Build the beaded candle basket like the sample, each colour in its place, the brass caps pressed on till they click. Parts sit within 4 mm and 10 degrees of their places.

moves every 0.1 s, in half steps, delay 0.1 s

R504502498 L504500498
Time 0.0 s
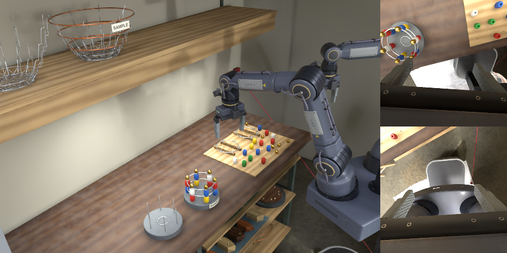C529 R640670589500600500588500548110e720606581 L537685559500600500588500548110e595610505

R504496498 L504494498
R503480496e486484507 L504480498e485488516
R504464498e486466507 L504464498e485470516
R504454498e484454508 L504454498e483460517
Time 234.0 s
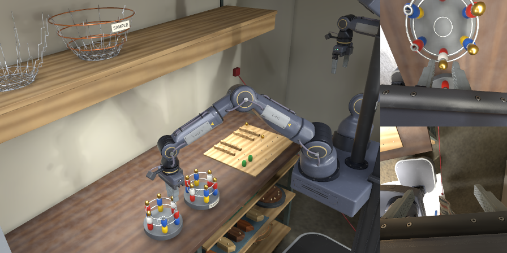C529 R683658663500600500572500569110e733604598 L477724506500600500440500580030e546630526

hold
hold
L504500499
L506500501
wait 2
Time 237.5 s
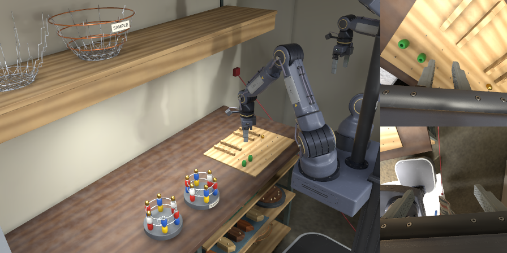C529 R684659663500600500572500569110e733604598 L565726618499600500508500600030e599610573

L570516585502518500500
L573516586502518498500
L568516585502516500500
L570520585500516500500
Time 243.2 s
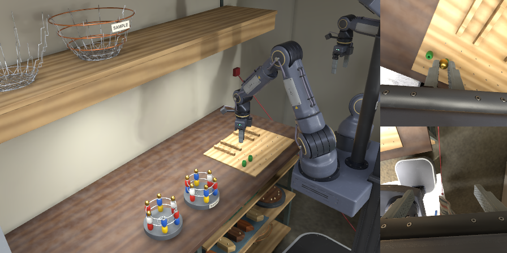C529 R684659663500600500572500569110e733604598 L551717594500600500531500595015e588601549

L435482402
L436482404
L435482402
L435482402
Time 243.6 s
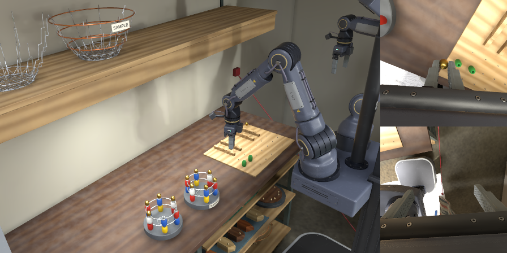C529 R684658663500600500572500569110e733604598 L536713572500600500531500595015e584599536

L436482404
L436486404
L436492404
L435500400
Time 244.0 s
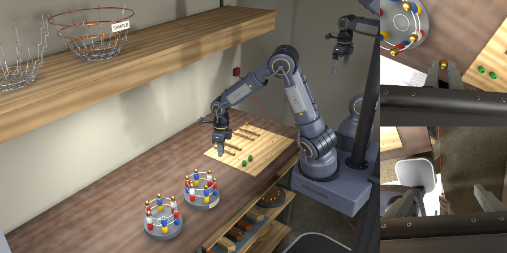C529 R684658663500600500572500569110e733604598 L524710555500600500531500595015e580600528

L436506404
L435510402
L436512404
L436512404
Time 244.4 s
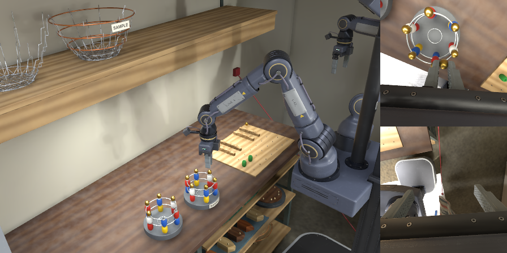C529 R684658663500600500572500569110e733604598 L510711535500600500531500595015e572604525

L435510402
L438510404
L435512402
L435512402
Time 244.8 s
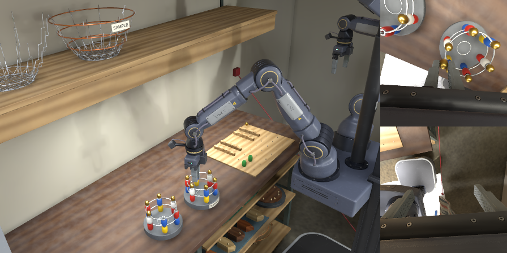C529 R684658663500600500572500569110e733604598 L497713515500600500531500595015e562612522

L438512406
L446510416e441564488
L455508431
L469504453
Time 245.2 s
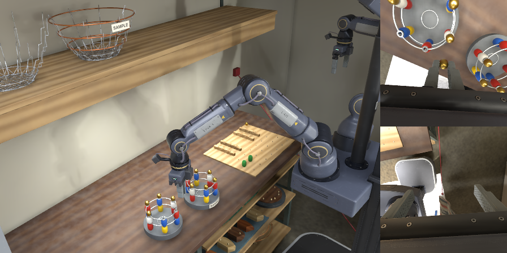C529 R683658662500600500572500569110e733604598 L483715496500600500531500595015e551623517

L482502469
L493502485
hold
hold
